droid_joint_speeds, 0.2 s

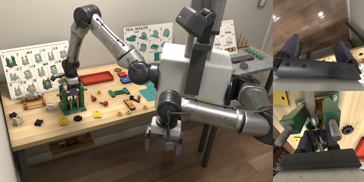R joints 33 132 -130 106 2 19 -65, -149 -647 113, 4 0 -100, -79 -61 -3, 39. L joints 103 5 -84 93 103 -96 89, 440 -87 359, 0 0 -100, 0 -100 0, 94. Torso joints 523. Base. Camera 1180 -94 1043, -83 -11 -54, -17 98 7

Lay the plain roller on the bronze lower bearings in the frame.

[0.00, 0.00, 0.00, 0.00, 0.00, 0.00, 0.00, 0.69, 0.00, 0.00, 0.00, 0.00, 0.00, 0.00, 0.00, 0.00, 0.000, 0.000, 0.000, 0.00]
